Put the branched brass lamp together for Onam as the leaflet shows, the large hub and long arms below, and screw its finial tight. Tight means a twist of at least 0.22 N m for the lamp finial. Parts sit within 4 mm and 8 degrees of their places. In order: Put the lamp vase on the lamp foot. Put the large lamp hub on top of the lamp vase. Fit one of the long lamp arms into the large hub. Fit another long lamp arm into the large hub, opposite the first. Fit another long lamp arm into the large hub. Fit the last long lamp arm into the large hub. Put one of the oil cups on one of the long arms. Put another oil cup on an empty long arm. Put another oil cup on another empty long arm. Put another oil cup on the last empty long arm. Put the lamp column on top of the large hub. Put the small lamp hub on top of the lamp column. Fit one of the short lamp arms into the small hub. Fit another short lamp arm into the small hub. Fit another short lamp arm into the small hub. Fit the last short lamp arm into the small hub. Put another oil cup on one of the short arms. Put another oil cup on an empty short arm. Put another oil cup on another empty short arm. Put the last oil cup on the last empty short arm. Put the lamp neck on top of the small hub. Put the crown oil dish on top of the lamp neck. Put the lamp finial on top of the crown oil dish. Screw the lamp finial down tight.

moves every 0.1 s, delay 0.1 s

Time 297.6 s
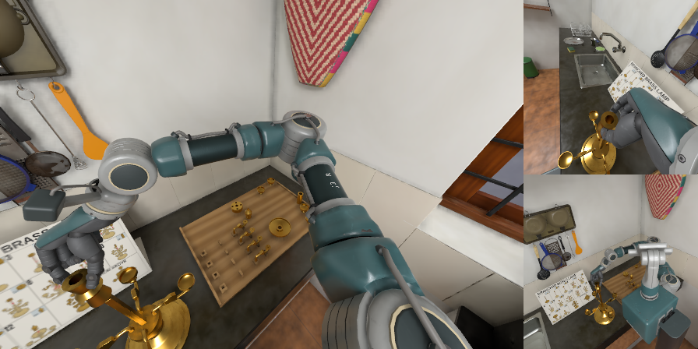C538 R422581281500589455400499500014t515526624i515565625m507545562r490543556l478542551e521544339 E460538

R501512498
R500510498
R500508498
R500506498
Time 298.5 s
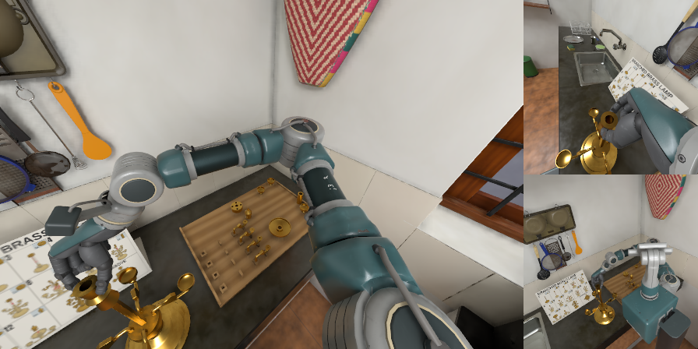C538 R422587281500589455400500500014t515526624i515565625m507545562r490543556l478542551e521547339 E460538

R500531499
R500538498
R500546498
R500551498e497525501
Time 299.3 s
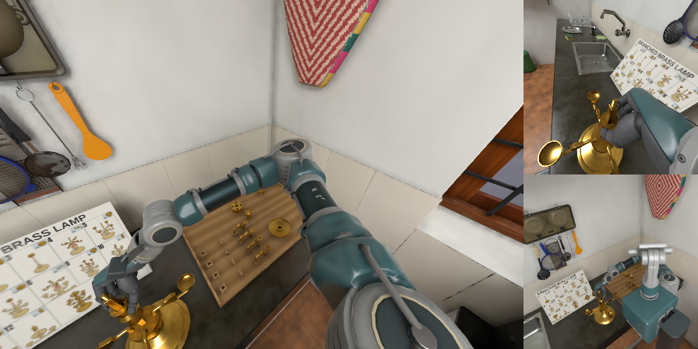C538 R422619281500589455400500500014t515526624i515565625m507545562r490543556l478542551e519561340 E460538

R500518498
R500513499
R500509498e497502499
R500506498
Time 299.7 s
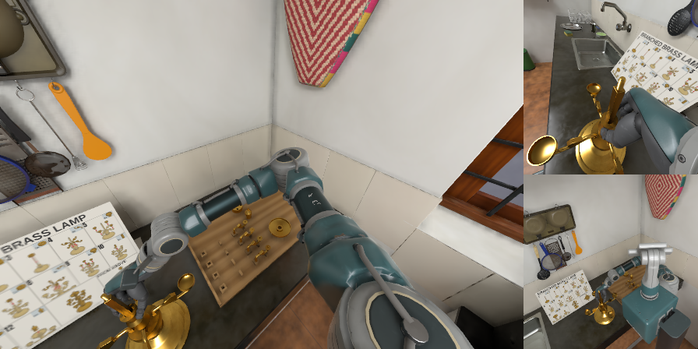C538 R422628281500589455400500500014t515526624i515565625m507545562r490543556l478542551e519567339 E460538

hold
Ri503483495
hold
hold
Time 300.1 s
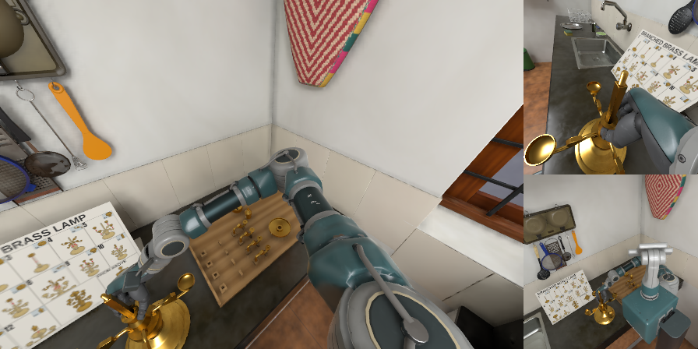C538 R422629281500589455400500500014t516526624i515565625m507545562r490543556l478542551e518566339 E460538

R499501499t500510498i501491498
R499501498499500500500t499500500i499500500
R500501498t500499500i500501500
R500501499t500499500i500502500
Rt500498500i500502500
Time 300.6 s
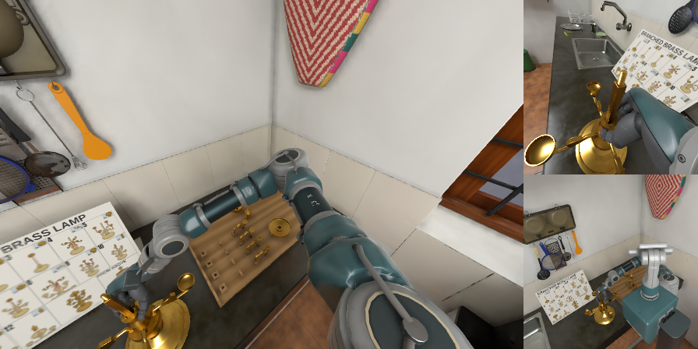C538 R422629281500589454400500500017t516524625i515566625m507545562r490543556l478542551e518567339 E460538

R500500499499500500500t500498500i500503500
R500499499t500492500i500509500m500499504r500499504l500499503
R500498501t500488500i500514500m500498507r500499503
R500496505501500500500t500484500i500517500m500499508r500498507l501498506
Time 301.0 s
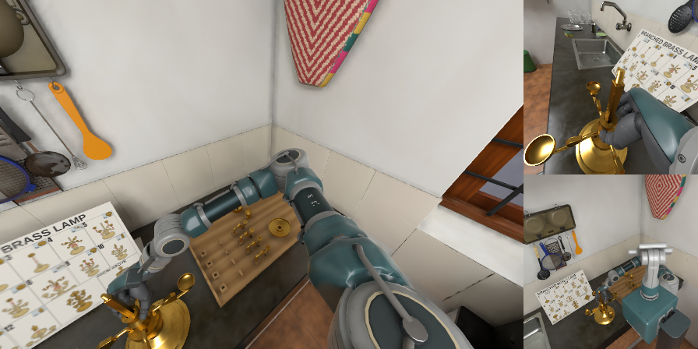C538 R422629282500588453400500500024t515519625i515572625m507544565r490542558l478541552e519567339 E460538

R500492512502500500500t500483500i500518500m499500506r500499504l500499503
R500485527502501500500t500487500i500513500m499500505l500500503
R500479543501503500500r500500502l500500502
R503476556500510500500m500500502
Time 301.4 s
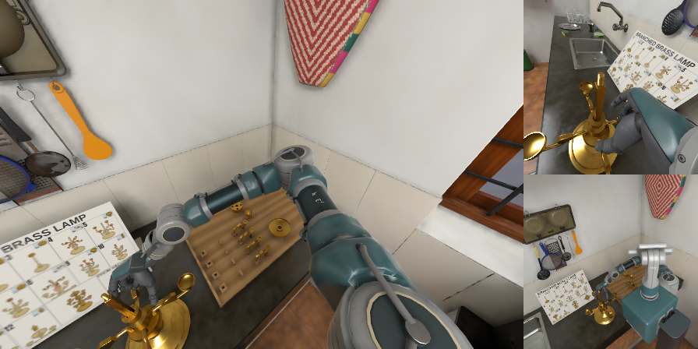C538 R422625290499589455400500501052t515501625i515593626m506543573r490541562l478540557e521565340 E460538

R508479562499517500500i500501500r500500502
R513485565499521500500r500500502l501500501e535488500
R517493565499523500500
R521501564500525500500
